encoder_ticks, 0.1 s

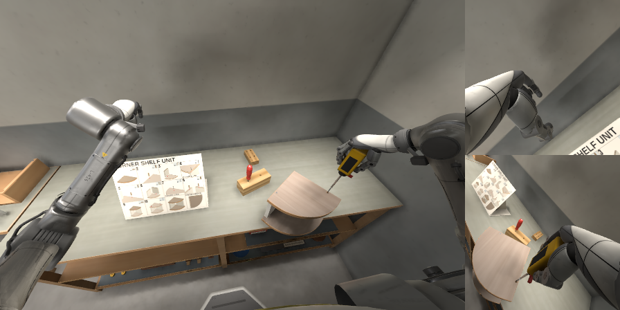R joints -5 55 32 132 80 -91 -4, 440 -476 392, 3 3 -100, 87 49 4, 35, tips 14 23 134, 24 74 135, 7 75 135, -12 71 131. L joints 38 36 -22 122 11 -89 35, 692 253 467, 42 13 -90, -91 9 -41, 42, tips 12 -11 131, 16 -91 132, 7 -47 80, -11 -44 71. Torso joints 929. Base. Head -9 45. Camera 136 -15 811, 70 -11 -71, -16 -99 0
1986,2668,2413,3552,2954,1010,2000,35,14,23,134,24,74,135,7,75,135,-12,71,131,2477,2463,1794,3435,2176,1034,2448,42,12,-11,131,16,-91,132,7,-47,80,-11,-44,71,929,0,0,2048,1944,2556

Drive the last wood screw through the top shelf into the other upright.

1987,2669,2414,3552,2954,1010,2001,20,14,73,112,22,45,124,6,60,130,-12,64,129,2477,2463,1794,3435,2176,1034,2448,42,12,-11,131,16,-91,131,7,-47,80,-11,-44,71,929,0,0,2048,1944,2556
